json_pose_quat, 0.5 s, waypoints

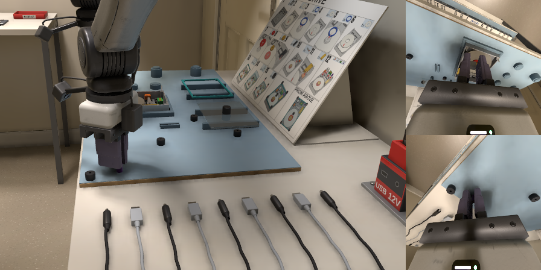R -3 -244 33, 0 0 -100, 29 96 0, 9. L -85 4 97, 0 0 -100, -41 91 0, 15. Base. Camera 144 -859 347, 0 92 -40, 100 2 3
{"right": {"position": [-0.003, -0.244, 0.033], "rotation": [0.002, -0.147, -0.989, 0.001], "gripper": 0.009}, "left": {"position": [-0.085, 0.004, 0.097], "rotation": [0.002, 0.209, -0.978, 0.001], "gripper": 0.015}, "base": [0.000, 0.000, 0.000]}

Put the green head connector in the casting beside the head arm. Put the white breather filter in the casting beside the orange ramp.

{"right": {"position": [-0.003, -0.243, 0.033], "gripper": 0.000}, "left": {"position": [0.007, 0.079, 0.084], "rotation": [0.000, 0.121, -0.993, 0.001], "gripper": 0.011}}
